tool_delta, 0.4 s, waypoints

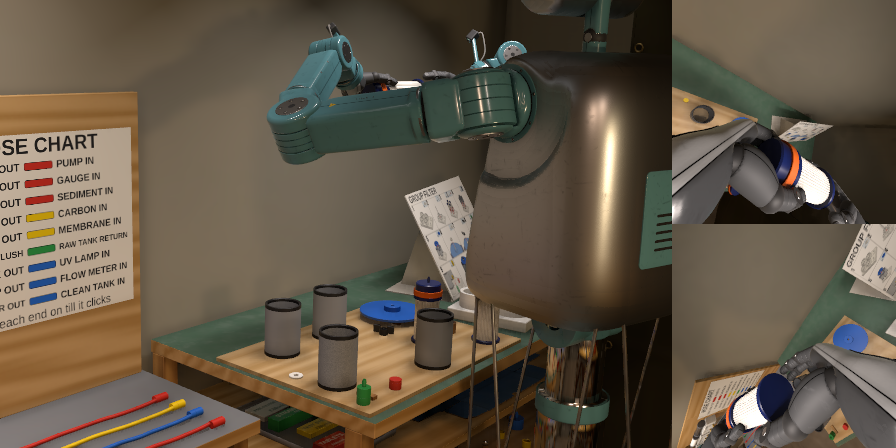R 185 111 1910, -82 0 -57, -32 82 47, 77, tips 15 1 124, 24 93 126, 7 93 126. L 109 110 1858, 82 0 57, 33 -82 -47, 46, tips 15 -18 124, 24 -78 125, 6 -78 125. Base. Camera 658, 1 21 98, 100 -3 0

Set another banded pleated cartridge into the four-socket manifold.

R500501528499500499499i500499500m500500500 L499500500500500500485t502483497i499509499m500510498 B500500500
